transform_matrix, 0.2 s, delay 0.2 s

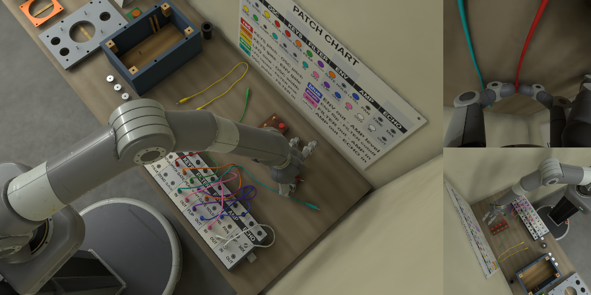R 673 -394 7, 20 -34 -92, 93 36 7, 4, tips 0 -15 158, 30 125 157, 0 12 161, -30 125 157. Base. Camera 311 -425 1184, 23 22 -95, 66 -75 -2
matrix: -0.305 0.931 0.202 0.673 0.869 0.359 -0.341 -0.394 -0.390 0.071 -0.918 0.007; gripper: 0.004; thumb: 0.000 -0.015 0.158; index: 0.030 0.125 0.157; middle: 0.000 0.012 0.161; ring: -0.030 0.125 0.157
base: 0.000 0.000 0.000

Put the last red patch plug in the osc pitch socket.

matrix: -0.305 0.931 0.202 0.673 0.870 0.358 -0.340 -0.393 -0.388 0.072 -0.919 0.010; gripper: 0.000; thumb: 0.000 -0.011 0.156; index: 0.030 0.116 0.164; middle: 0.000 0.004 0.157; ring: -0.030 0.115 0.165
